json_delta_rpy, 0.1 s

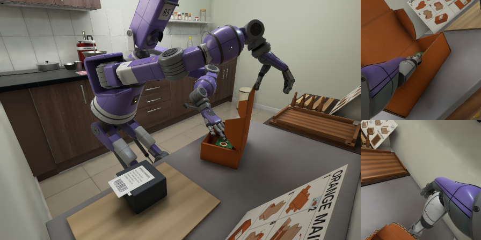R 711 21 1043, 0 0 -100, 98 18 0, 85, tips 15 -3 125, 21 97 125, 4 97 125, -12 97 122. L 502 -10 780, 15 -8 -99, -87 47 -17, 30, tips 55 -104 74, 27 -144 97, 5 -154 102, -18 -145 97. Base. Camera 728 -759 1238, -42 80 -43, 88 47 0

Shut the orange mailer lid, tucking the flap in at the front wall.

{"right": {"position": {"x": -12.9, "y": 0.2, "z": -0.6}, "grip": 0.88}, "left": {"grip": 0.15, "middle": {"middle_x": 0.0, "middle_y": 1.1, "middle_z": 0.1}}}
